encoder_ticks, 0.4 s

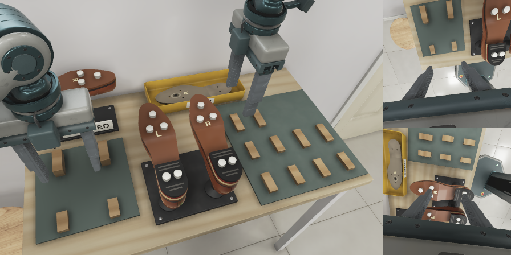R joints 129 7 -101 93 -51 83 -20, 493 72 307, 0 0 -100, -98 -18 0, 80. L joints 139 77 -103 128 -60 110 -115, 363 414 276, 0 0 -100, 17 -99 0, 77. Torso joints 603. Base. Camera 77 268 736, 61 -14 -78, -14 -99 7
3518,2125,895,3108,1466,2997,1820,80,3625,2929,874,3508,1370,3297,738,77,603,0,0,2048

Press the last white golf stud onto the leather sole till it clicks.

3519,2125,894,3107,1464,2998,1819,80,3625,2929,874,3508,1370,3297,738,77,603,0,0,2048
